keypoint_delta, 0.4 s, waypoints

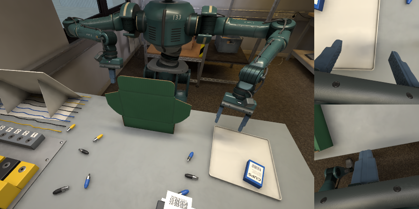R -236 440 669, -4 97 -24, -98 1 19, 0. L 297 470 393, -18 94 -29, -87 -1 49, 82. Base. Camera 581, 0 68 74, 100 0 0

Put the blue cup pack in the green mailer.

R500500500 L594539370498499507488496490 B500500500
